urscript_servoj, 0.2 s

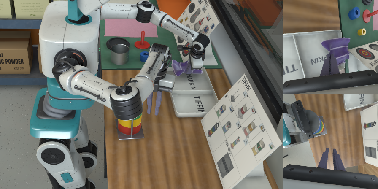R joints 111 53 -99 124 105 -89 -2, 360 -200 217, 0 0 -100, 95 -30 0, 18. L joints 84 21 -100 54 72 -93 -141, 591 298 68, -3 44 -90, -6 90 44, 3. Torso joints 380. Base. Camera 188 -1411 1222, 8 79 -61, 100 -5 7
servoj([1.9367, 0.9217, -1.7322, 2.1704, 1.8248, -1.5564, -0.0346]) # right
rq_move(220) # right
servoj([1.4601, 0.3580, -1.7400, 0.9426, 1.2559, -1.6290, -2.4558]) # left
rq_move(249) # left
set_torso([0.380])
set_base([0.000, 0.000, 0.0000])

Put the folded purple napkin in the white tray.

rq_move(219) # right
servoj([1.4202, 0.3103, -1.7159, 0.9027, 1.2593, -1.5866, -2.4458]) # left
rq_move(255) # left
set_base([0.000, 0.000, 0.0002])
